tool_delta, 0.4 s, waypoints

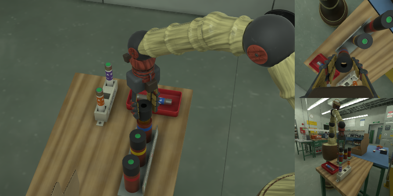R -22 1216 961, 0 100 0, -80 0 -61, 50. Base. Camera 1399, -1 77 64, 100 1 0

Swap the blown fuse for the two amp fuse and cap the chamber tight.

R501500528500500500490
